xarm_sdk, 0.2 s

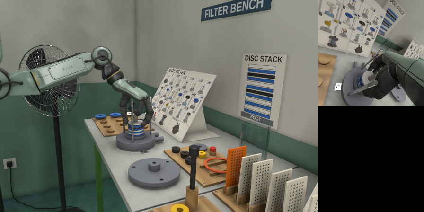R 455 214 87, -1 0 -100, 100 -1 -1, 51, tips 20 20 149, 31 91 150, 8 91 150, -14 52 67. Base. Camera 657 -651 353, -13 97 -23, 99 13 1
arm.set_servo_cartesian([454.8, 213.6, 87.4, -179.3, 0.1, 89.7])
arm.set_gripper_position(379)
arm.move_thumb(19.5, 20.2, 148.8)
arm.move_index(31.5, 90.6, 150.0)
arm.move_middle(8.1, 90.8, 150.0)
arm.move_ring(-14.3, 51.6, 67.4)
base.move(0.0, 0.0, 0.0)

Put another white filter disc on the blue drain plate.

arm.set_servo_cartesian([454.3, 213.8, 85.4, -179.5, 0.0, 89.7])
arm.set_gripper_position(380)
arm.move_thumb(19.6, 20.0, 148.6)
arm.move_index(31.3, 90.7, 149.8)
arm.move_middle(8.1, 90.9, 149.8)
arm.move_ring(-13.8, 51.2, 67.6)
base.move(0.2, 0.0, 0.0)
